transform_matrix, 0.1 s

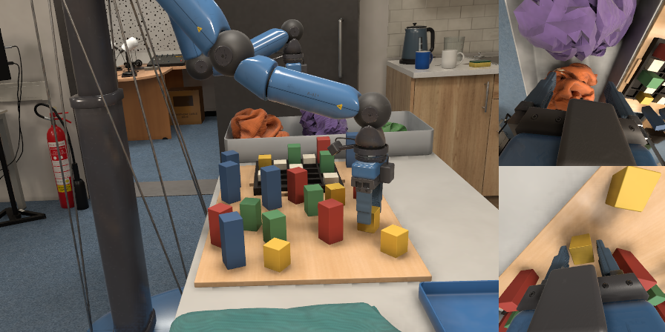R 579 -379 51, 0 0 -100, -51 -86 0, 54. L 454 282 185, 0 0 -100, 0 -100 0, 94. Base. Camera 382 -1309 480, -6 95 -32, 100 4 -6
right matrix: 0.860 -0.511 0.000 0.579 -0.511 -0.860 0.001 -0.379 -0.001 -0.001 -1.000 0.051; gripper: 0.054
left matrix: 1.000 0.000 0.000 0.454 0.000 -1.000 0.000 0.282 0.000 0.000 -1.000 0.185; gripper: 0.094
base: 0.000 0.000 0.000

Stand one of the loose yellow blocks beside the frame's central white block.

right matrix: 0.860 -0.511 0.000 0.579 -0.511 -0.860 0.001 -0.379 0.000 -0.001 -1.000 0.051; gripper: 0.018
